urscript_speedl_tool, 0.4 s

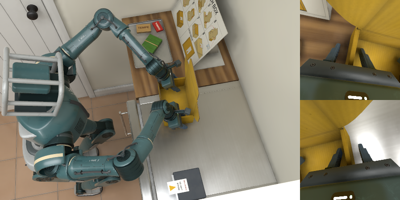R 117 1239 505, 51 86 7, 12 1 -99, 50. L 92 1240 703, 51 86 7, 13 0 -99, 58. Base. Camera 1262, -3 89 45, 100 3 0

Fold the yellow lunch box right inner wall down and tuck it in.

speedl(in_tool([0.053, -0.001, -0.103, -0.01, -0.13, 0.00]), a=5) # right
rq_move(140) # right
speedl(in_tool([0.053, 0.000, -0.106, 0.00, -0.14, -0.01]), a=5) # left
rq_move(19) # left
set_base([0.000, 0.000, 0.000])
